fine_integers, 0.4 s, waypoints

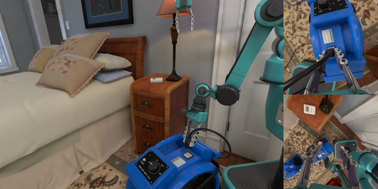R 424 -472 1072, -12 -5 -99, -95 29 10, 60. L 510 -126 551, 28 13 -95, 43 -90 0, 27. Camera 796 526 1052, -9 -93 -34, -99 12 -5
42391,-47206,107209,18019,-24199,-404,6012,50992,-12550,55067,-29665,-6689,-4723,2666

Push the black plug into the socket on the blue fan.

42341,-47276,107224,18121,-24111,-294,6013,50996,-12545,54067,-29607,-6475,-4167,1490
